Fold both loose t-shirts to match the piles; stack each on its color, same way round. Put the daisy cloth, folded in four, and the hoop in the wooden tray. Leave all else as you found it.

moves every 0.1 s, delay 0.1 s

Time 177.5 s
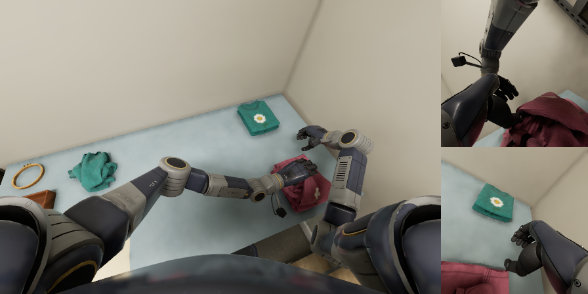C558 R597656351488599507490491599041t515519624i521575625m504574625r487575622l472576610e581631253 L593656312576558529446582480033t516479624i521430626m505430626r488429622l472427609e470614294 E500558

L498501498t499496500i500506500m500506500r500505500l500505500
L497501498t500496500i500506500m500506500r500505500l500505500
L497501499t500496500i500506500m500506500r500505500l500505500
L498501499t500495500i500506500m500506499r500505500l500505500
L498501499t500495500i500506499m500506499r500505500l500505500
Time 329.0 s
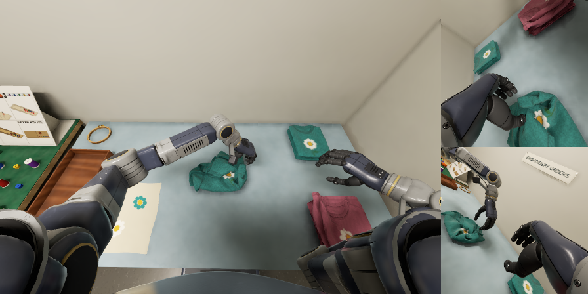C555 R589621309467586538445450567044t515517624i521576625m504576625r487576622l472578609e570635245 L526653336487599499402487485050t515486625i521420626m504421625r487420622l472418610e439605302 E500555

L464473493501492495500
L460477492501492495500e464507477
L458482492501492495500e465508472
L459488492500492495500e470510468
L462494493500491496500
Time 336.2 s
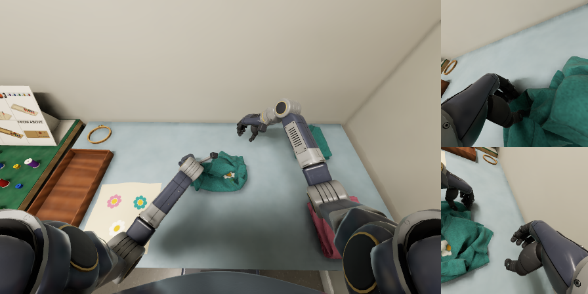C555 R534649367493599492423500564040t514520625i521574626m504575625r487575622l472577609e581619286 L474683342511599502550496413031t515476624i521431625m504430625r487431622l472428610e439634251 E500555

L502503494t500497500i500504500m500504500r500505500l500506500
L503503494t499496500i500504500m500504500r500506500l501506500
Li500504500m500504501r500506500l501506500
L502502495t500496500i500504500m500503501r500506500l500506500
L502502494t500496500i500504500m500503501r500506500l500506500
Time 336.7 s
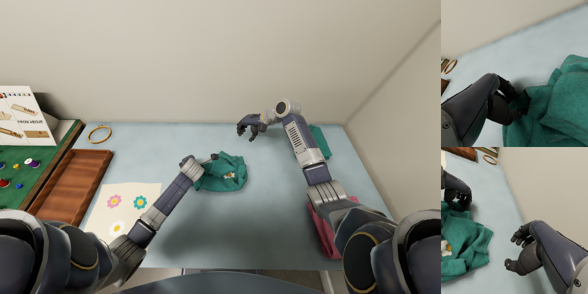C555 R534649367493599492423500564040t514520625i521574626m504575625r487575622l472577609e581619286 L475683341511599502550496413019t515471624i521437625m504436625r487441622l473437610e440634250 E500555

L502502494t500496500i500505500m500504501r500506500l500506500
L502502495t500496500i500505500r500506500l500506499
L502502495t500496500i500505500m500504501r500506500l500506499
L502502495t500496500i500505500m500504500r500506499l500506500
L502502495t500496500i500506500m500504500l500505500
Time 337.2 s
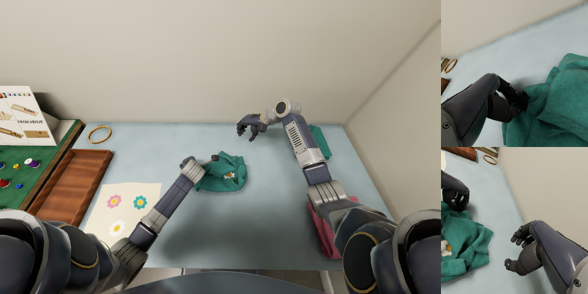C555 R534649367493599492423500564040t514520625i521574626m504575625r487575622l472577609e581619286 L476683339511599501550496413007t515465624i521444626m504442625r487450622l472447609e442635248 E500555

Lt500496500i500506499m500504500
Lt499495500i500507499m500504501
L500502498t499494500i500507499m500504501
Lt500496500m500505500
Lt500498499m500506500
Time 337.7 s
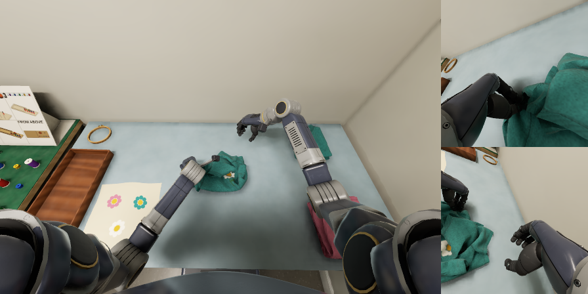C555 R534649367493599492423500564040t514520625i521574626m504575625r487575622l472577609e581619286 L476683339511599501550496413000t515463626i522448626m504446626r487453621l472451609e442635247 E500555

Li499503499m500506499
Lt500487496i499505498m500502498
Lt502474491i498511496m500504497
Lt504463484i498517492m501507495
Lt505461482i498519491m501509495
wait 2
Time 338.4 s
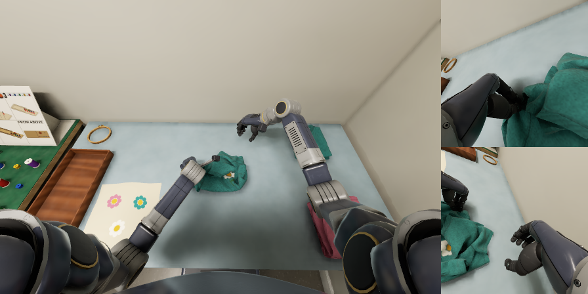C555 R534649367493599492423500564040t514520625i521574626m504575625r487575622l472577609e581619286 L476683339511599501550495413000t514461625i522449626m504448625r487453621l472451609e442635248 E500555

hold
R499499500
R497501500 L499500498500501500500
R494503499500500499500 L498498498501503501500
R490505498 L498494497502506501500
R487506498499500499500 L498491497502507501500
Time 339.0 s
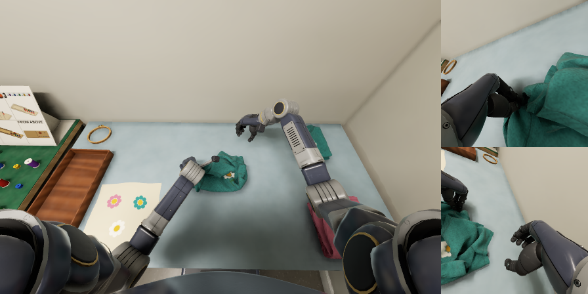C555 R532650367494599492423501564040t514520625i521574626m504575625r487575622l472577609e581619286 L476682338511599502547496412000t514457624i522450626m504447625r487453621l472451609e443635246 E500555

R485508498499500499500 L497489498502509501500
R483509498499500498500 L496489498503511501500t505472486i497517492
R483510498499500498500 L496490498503511501500t505477489i497515493m501509496
R482510499499500499500 L495491498502511501500t505473487i497516493m501510496
R482511499499500499500 L495492498502511500500t505475488i497515493
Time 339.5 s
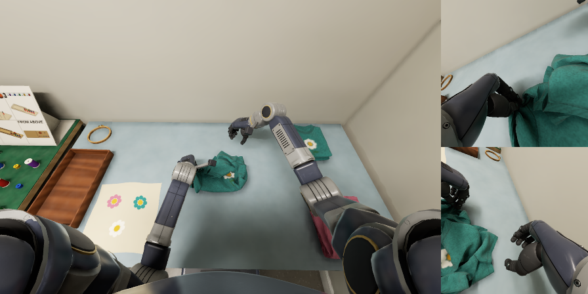C555 R524655366496599489423504564040t514520625i521574626m504575625r487575622l472577609e577619288 L475677338510599504530501405000t514456624i523452625m503446626r487453621l472451609e458635235 E500555

R482511499499500498500 L494493498501511500500t503483493i497510496m501508497
R483511498 L494493498501512500500t503486494i498509496m501507497
R483511498500500499500 L494493499501512500500
R484512498 L495494499501511500500
R484512498500500500500 L494495498502511500500
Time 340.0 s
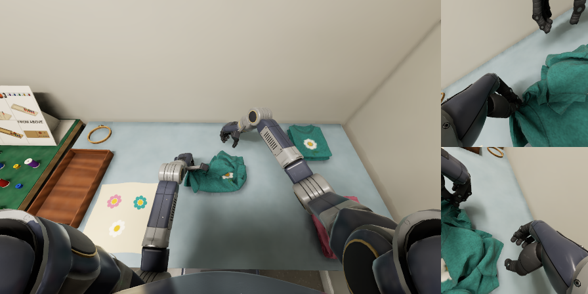C555 R514661366499599488423507564040t514520625i521574626m504575625r487575622l472577609e573619290 L472673338510599503509503400000t512457624i521453624m503447626r487453621l472451609e462634233 E500555

R484512498 L493496498502512500500
R485512498 L494497499501512500500
R486511498 L494498499500510500500
R489510498 L494499498500508500500
R492507498 L496499499501506500500
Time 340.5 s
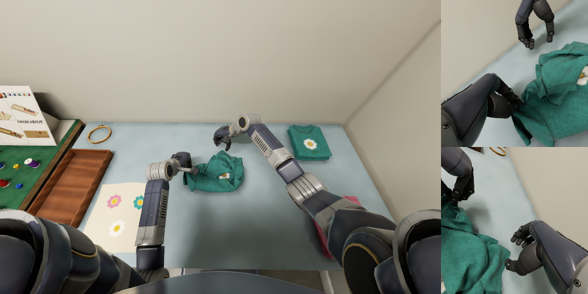C555 R506668365499599487423507564040t514520625i521574626m504575625r487575622l472577609e568619290 L469672337511599503488504401000t512458624i521454624m503446626r487453621l472451609e461635233 E500555

R494504499 L497499499501504500500
R497502499
L499499499500501500500
hold
R500499499
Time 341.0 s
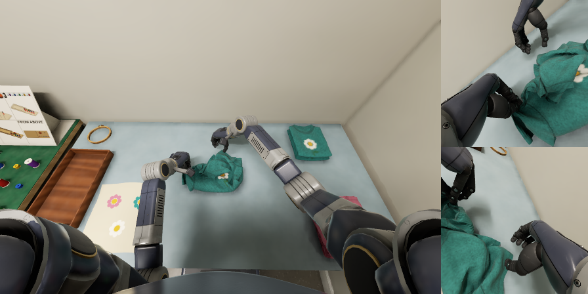C555 R504670365499599488423507564040t514520625i521574626m504575625r487575622l472577609e567619291 L468671337512599503483505402000t512458624i521454624m503446626r487453621l472451609e460635234 E500555

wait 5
R500502500500501500500
R499506502500503500500
R499510504501504501500
R499513505501504501500
R499515503501504500500
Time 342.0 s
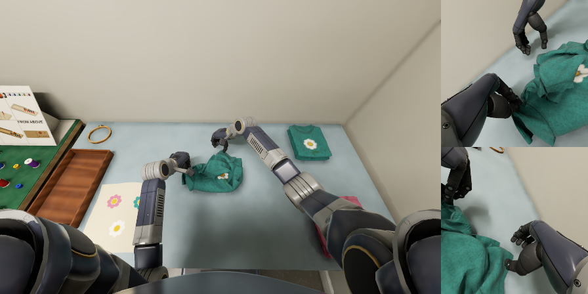C555 R504672367497599488426506567040t514520625i521574626m504575625r487575622l472577609e566619291 L468671337512599503483505402000t512458624i521454624m503446626r487453621l472451609e460635234 E500555

R499514501501504500500e499500501
R500515500
R501515500
R500512499
R500509498
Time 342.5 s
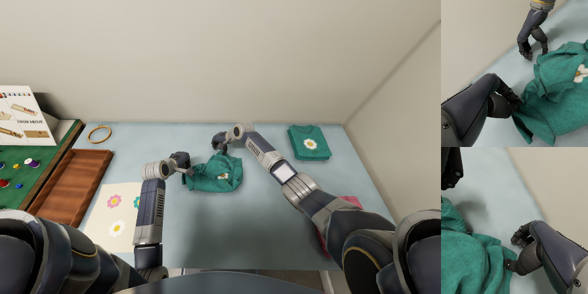C555 R504681368497599489429505570040t514520625i521574626m504575625r487575622l472577609e565619291 L468671337512599503483505402000t512458624i521454624m503446626r487453621l472451609e460635234 E500555

hold
hold
Rm500501501
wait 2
Rm500502502
Rt501506500i500493500m500497501r500494500l500494500
R502502497m500496501
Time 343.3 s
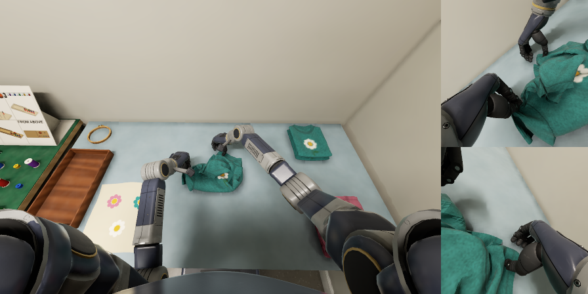C555 R503683368496599490429505570039t514520625i521574626m504573625r487575622l472577609e564619291 L468671338512599503483505402000t512458624i521454624m503446626r487453621l472451609e460635234 E500555

R503503496t500506499i500493499m500495500r500494500l500494500
Rt500505499i500493499m500495500r500494500l501494500
R503503495t500504500i500494500m500496500r500494500l501494500
R503502495m500496500r500494500l500495500
R503502495t500503500i500495500m500496501r500494500l500496500
